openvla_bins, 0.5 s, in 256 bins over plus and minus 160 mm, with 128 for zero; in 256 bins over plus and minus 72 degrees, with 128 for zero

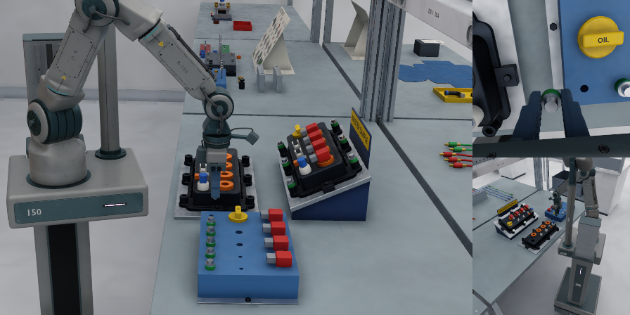R -51 82 1655, -4 93 36, 2 36 -93, 20. Base. Camera 780, 3 -93 -36

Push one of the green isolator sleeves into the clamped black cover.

147 94 215 128 128 128 21 128 128 128
